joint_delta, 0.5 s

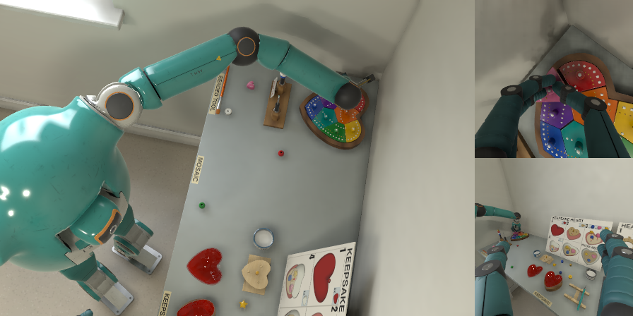R joints 15 61 28 135 112 -51 76, 365 -201 379, 50 86 -7, 86 -51 -1, 126, tips 0 -75 146, 12 74 147, -12 74 147. L joints 72 86 -93 60 -101 71 -29, 385 759 60, -17 53 -83, 86 -33 -38, 1, tips 0 6 145, 12 -6 145, -12 -18 146. Torso joints 483. Base. Camera 601 -98 1592, -20 30 -93, 79 61 2

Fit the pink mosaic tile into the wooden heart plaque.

L487480505468517489487499t500498499i500501500m500504499 B500500500
